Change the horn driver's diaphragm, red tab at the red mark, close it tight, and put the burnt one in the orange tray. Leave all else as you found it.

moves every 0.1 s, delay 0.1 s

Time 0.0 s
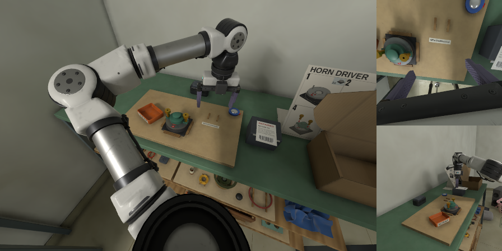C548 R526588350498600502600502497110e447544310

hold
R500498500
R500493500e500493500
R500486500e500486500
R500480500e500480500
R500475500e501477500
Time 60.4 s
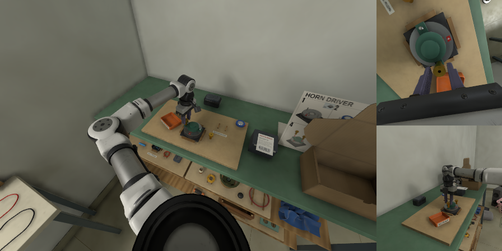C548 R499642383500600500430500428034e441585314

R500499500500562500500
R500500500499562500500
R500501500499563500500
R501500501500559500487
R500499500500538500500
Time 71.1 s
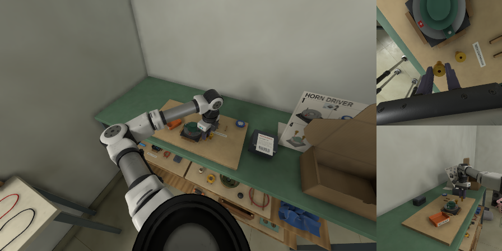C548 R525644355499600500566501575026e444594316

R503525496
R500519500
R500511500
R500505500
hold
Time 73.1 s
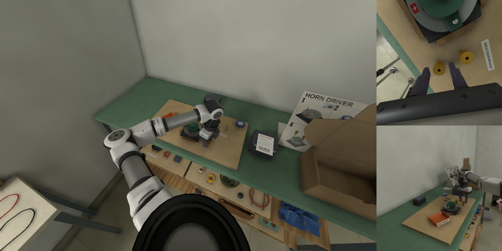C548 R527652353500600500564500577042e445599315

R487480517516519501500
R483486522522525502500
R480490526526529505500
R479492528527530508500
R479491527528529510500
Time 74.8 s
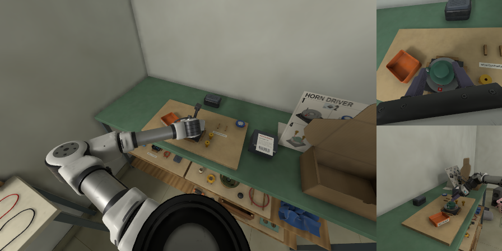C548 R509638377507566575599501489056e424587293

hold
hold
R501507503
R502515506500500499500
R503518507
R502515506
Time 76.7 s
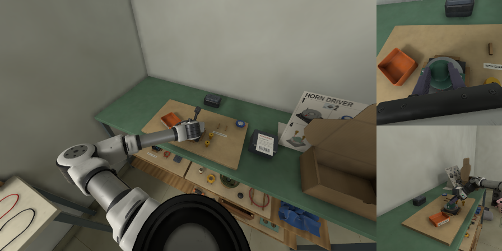C548 R509645380507566575600500490037e426592294

R501471500500501500500
R502471499
R510477496
R520485491
R536498483e519500526
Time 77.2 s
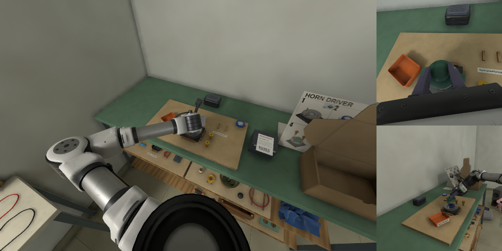C548 R510634380508566575599500489037e425584295

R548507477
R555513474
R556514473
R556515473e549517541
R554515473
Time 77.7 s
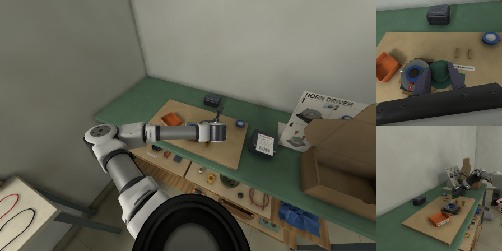C548 R534636368508566575599500490037e440590312

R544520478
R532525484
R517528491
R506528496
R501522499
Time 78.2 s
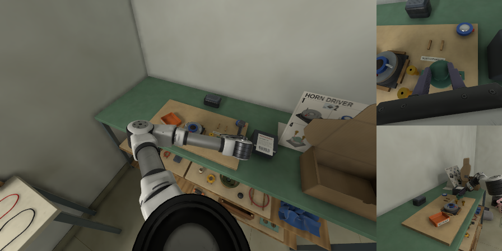C548 R553647358508566575599500490031e459599325

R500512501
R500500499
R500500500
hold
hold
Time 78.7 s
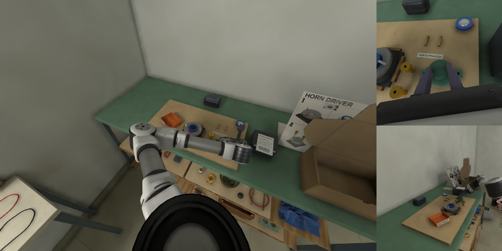C548 R554650358508566575599500490032e460601324

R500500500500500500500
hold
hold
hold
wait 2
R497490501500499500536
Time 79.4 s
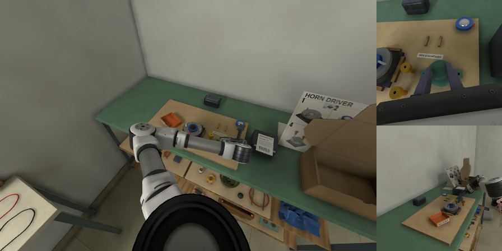C548 R554651358508566575599500490032e460601324

R492482504500497500500e494487501
R475482511500492500500e487474499
R458489518499486500500e479475493
R443493524499481499500e473484485
R437495526499479499500
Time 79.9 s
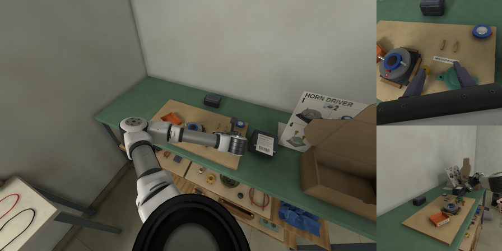C548 R541644363497567574600500504068e455594323

R436495527499478500500e475483484
R440495525499479500500e480478487
R452496520499483500500e484485489
R466498513499488500500e488495491
R482499507
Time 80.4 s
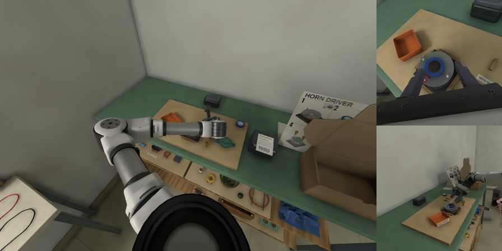C548 R513642375473568568593499537068e442586315

hold
hold
hold
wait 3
R501500499
hold
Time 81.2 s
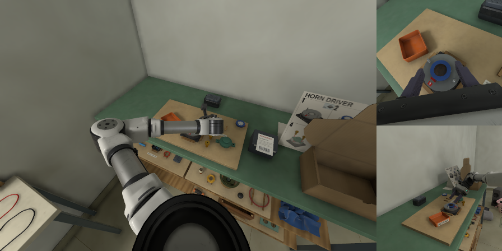C548 R510642376471568567592500540068e441586314

hold
hold
R497509504
R495518508500499500500
R494522509
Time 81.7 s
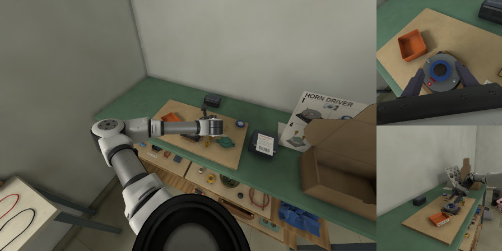C548 R509644377471568567592500540068e441586314

R496519507
R498512504
hold
hold
R500499500500500500484
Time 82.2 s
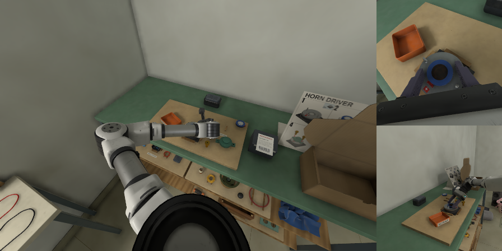C548 R508651380470568567591500541068e442590314

hold
R500500500
hold
hold
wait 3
R500490500
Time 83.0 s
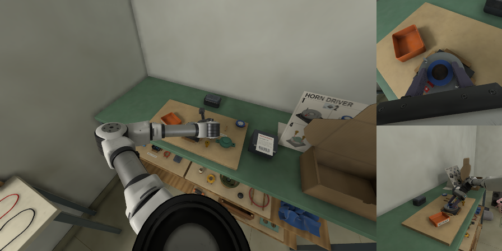C548 R508651380470568567591500541055e442590314

R499480500500501500500
R496474503500503500500
R490477507499507500500
R478487515498515499500
R465497523496523499500e462480458
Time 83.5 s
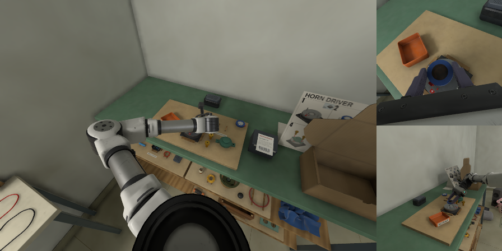C548 R506642381473568568593500536055e438585311

R455505528495529499500
R452509529495532499500e470476455
R453510527495531500500e481470467
R457508525496529500500e495463485
R466507520498522500500
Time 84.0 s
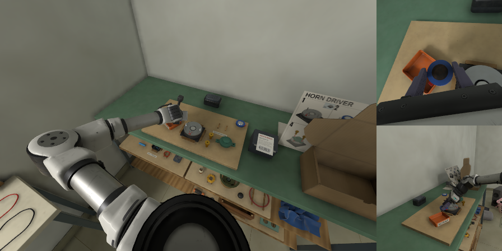C548 R486644394507574567599500489055e423573292

R478510513499514500500
R489510506500507500500
R496506502
hold
hold
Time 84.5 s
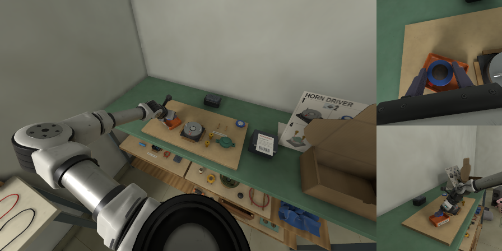C548 R476648400522575562594500466055e424566291

R501508500499505501500
R501515501499509501500
R500519501500507500500
R500517500
R500513500e501505503
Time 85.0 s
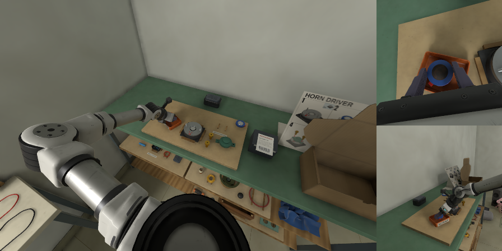C548 R476653400527576560591500459055e424569293

R500510500
hold
hold
hold
hold
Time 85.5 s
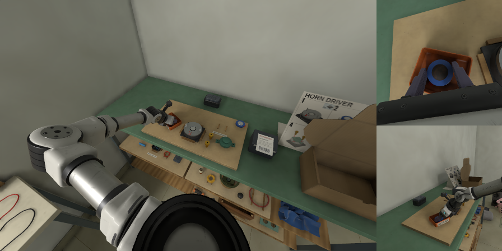C548 R476657400527575560591500459055e425571294

hold
hold
hold
hold
R499500500500500500510
R499500500500500500508
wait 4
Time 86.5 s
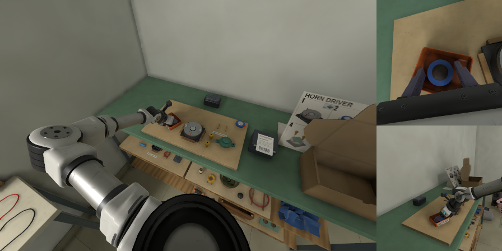C548 R476657400527575560591500459064e425571294

R501494500
R501484500
R503476500499501501511
R507474500499502502500
R520479499498505505500
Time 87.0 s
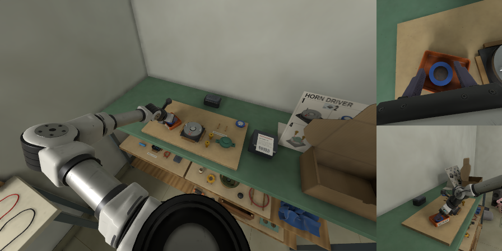C548 R476653400527576560591500459063e425567293

R538489498497509509500
R553497498495513513500
R560501497494515515500
R564501497493517515500
R565501496493518514500
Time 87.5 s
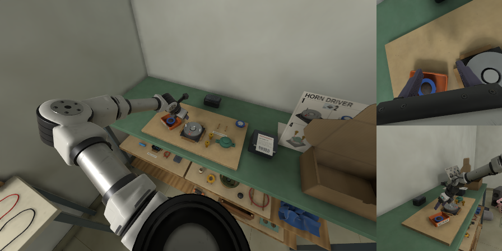C548 R496647399523584550581512443074e435558304

R565501496493518513500
R564501496492518513500
R565501496492518512500
R565501495492519511500
R564501495492519511500
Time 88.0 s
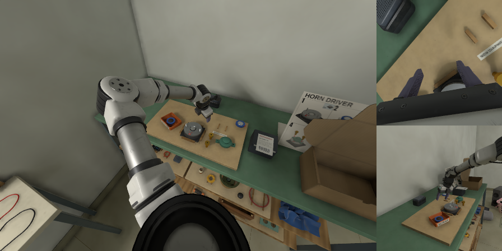C548 R529647397515594532554519418074e458557323

R564501495491520510500
R565501495490520509500
R564500495490520508500
R563500495490519507500
R561500496491519507500
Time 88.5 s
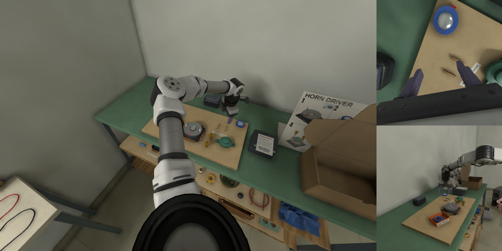C548 R562648394506599512519511402074e489564335

R550504496492516505500
R533509497495511503500
R515510499498505501500
R506506500
R501501500500500500500
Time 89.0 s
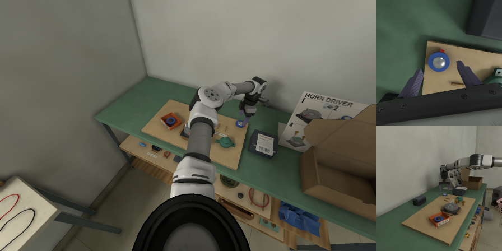C548 R583651393500600500495500400074e515574336

R500500500
hold
hold
R498509500500498500500
R497519501501497500500
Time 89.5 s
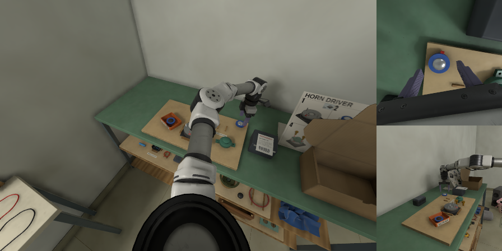C548 R583651393500600500495500400074e516574336

R498523501
R500520501
R500511500
R500505500
hold
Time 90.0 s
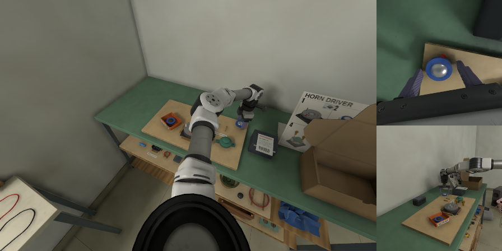C548 R583660393500600500497500400074e516579336

R500500500500500500477
hold
hold
hold
hold
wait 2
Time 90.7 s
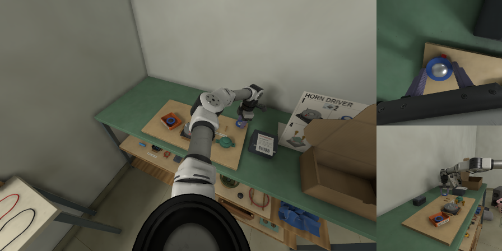C548 R583660393500600500497500400055e516579336

hold
R500490500
R499480500
R493475499499503500500
R485477496499508500500
R469482494500517500500
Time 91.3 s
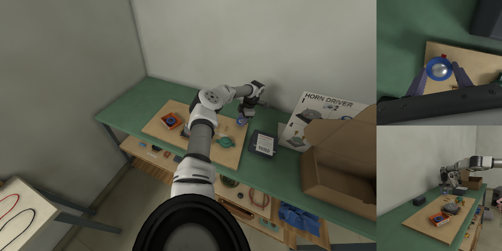C548 R582654393500600500496500400055e514575337

R454488491500526500500
R443492490499532500500e442483497
R439493489499534500500
R438494488499535501500
R438494487499535501500
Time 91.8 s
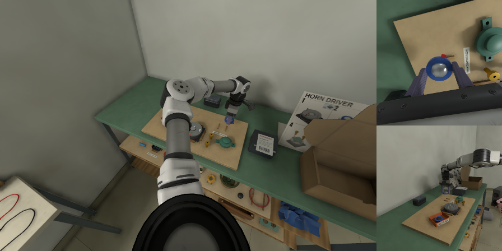C548 R559647388500600501452501412055e489566335

R438494487499535501500
R437493487499535501500
R438493488499535501500
R439495488499534500500
R445500489499531500500
